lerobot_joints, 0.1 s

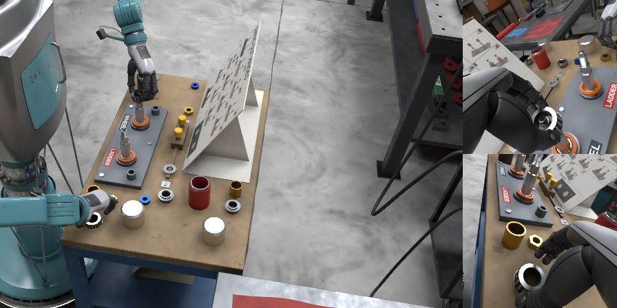R joints 21 80 -40 113 110 -44 -39, 347 -291 27, -20 20 -96, 60 80 4, 57, tips 16 10 124, 21 83 126, 4 83 125. L joints 60 51 -62 137 56 -66 50, 371 77 137, -12 -25 -96, -81 58 -5, 34, tips 16 -22 124, 22 -70 125, 4 -72 125. Torso joints 328. Base. Camera 729 -1095 1123, -4 71 -71, 99 14 8
{"right_j1.pos": 21.0, "right_j2.pos": 80.2, "right_j3.pos": -40.3, "right_j4.pos": 113.5, "right_j5.pos": 109.6, "right_j6.pos": -44.2, "right_j7.pos": -39.2, "right_grip.pos": 60, "right_thumb_x.pos": 15.6, "right_thumb_y.pos": 10.3, "right_thumb_z.pos": 124.5, "right_index_x.pos": 21.4, "right_index_y.pos": 82.6, "right_index_z.pos": 125.5, "right_middle_x.pos": 4.0, "right_middle_y.pos": 82.7, "right_middle_z.pos": 125.1, "left_j1.pos": 59.9, "left_j2.pos": 50.8, "left_j3.pos": -62.2, "left_j4.pos": 136.8, "left_j5.pos": 55.8, "left_j6.pos": -65.7, "left_j7.pos": 49.6, "left_grip.pos": 36, "left_thumb_x.pos": 15.6, "left_thumb_y.pos": -21.7, "left_thumb_z.pos": 124.4, "left_index_x.pos": 21.7, "left_index_y.pos": -70.0, "left_index_z.pos": 125.1, "left_middle_x.pos": 3.6, "left_middle_y.pos": -71.8, "left_middle_z.pos": 125.1, "t1.pos": 327.6, "forward.pos": 0.0, "left.pos": 0.0, "turn_left.pos": 0.0}

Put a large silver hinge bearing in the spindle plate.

{"right_j1.pos": 20.3, "right_j2.pos": 79.2, "right_j3.pos": -40.9, "right_j4.pos": 112.7, "right_j5.pos": 108.9, "right_j6.pos": -43.5, "right_j7.pos": -39.9, "right_grip.pos": 60, "right_thumb_x.pos": 15.5, "right_thumb_y.pos": 10.6, "right_thumb_z.pos": 124.4, "right_index_x.pos": 21.4, "right_index_y.pos": 82.8, "right_index_z.pos": 125.5, "right_middle_x.pos": 4.1, "right_middle_y.pos": 82.8, "right_middle_z.pos": 125.1, "left_j1.pos": 55.8, "left_j2.pos": 50.9, "left_j3.pos": -64.1, "left_j4.pos": 135.3, "left_j5.pos": 51.0, "left_j6.pos": -62.5, "left_j7.pos": 48.3, "left_grip.pos": 21, "left_thumb_x.pos": 17.8, "left_thumb_y.pos": -54.4, "left_thumb_z.pos": 113.5, "left_index_x.pos": 20.3, "left_index_y.pos": -48.3, "left_index_z.pos": 118.1, "left_middle_x.pos": 4.4, "left_middle_y.pos": -59.0, "left_middle_z.pos": 121.0, "t1.pos": 327.7, "forward.pos": -0.1, "left.pos": 0.1, "turn_left.pos": 0.0}
